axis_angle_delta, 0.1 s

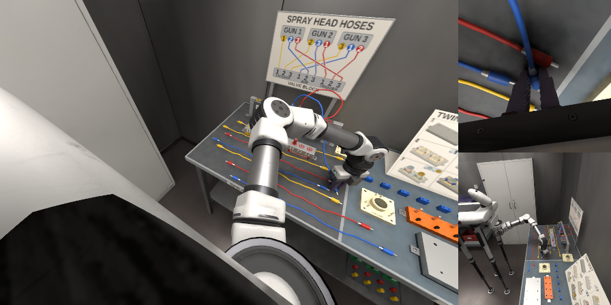R 748 -166 17, -5 -3 -100, 60 -80 -1, 13. Base. Camera 236 42 596, 56 36 -75, 53 -85 0

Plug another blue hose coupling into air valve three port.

position: -0.2 0.1 1.8; rotation: -0.18 -0.80 -0.58 1.3; gripper: 0.0
base: 0.0 0.0 0.0
